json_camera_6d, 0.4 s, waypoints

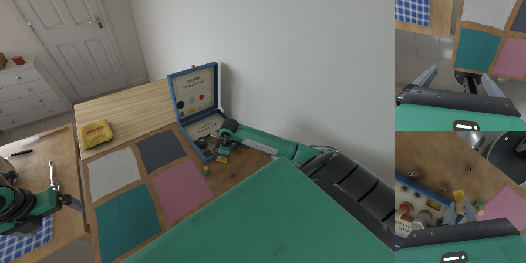R 134 127 800, 0 66 75, -27 72 -64, 23. L -408 255 443, 0 66 76, 85 -40 35, 110. Base. Head -31 49. Camera 1577, 0 -66 -75
{"right": {"position": [0.134, 0.127, 0.800], "rotation": [0.963, 0.203, -0.175, -0.268, 0.723, -0.637], "gripper": 0.023}, "left": {"position": [-0.408, 0.255, 0.443], "rotation": [-0.526, -0.643, 0.557, 0.851, -0.396, 0.345], "gripper": 0.110}, "base": [0.000, 0.000, 0.000], "head": [-0.548, 0.848]}

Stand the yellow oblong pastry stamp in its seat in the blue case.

{"right": {"position": [0.135, 0.087, 0.834], "rotation": [0.983, -0.137, 0.126, 0.186, 0.738, -0.649], "gripper": 0.018}, "left": {"position": [-0.408, 0.255, 0.442], "rotation": [-0.526, -0.643, 0.557, 0.851, -0.397, 0.345], "gripper": 0.110}, "base": [0.000, 0.000, 0.000], "head": [-0.548, 0.848]}
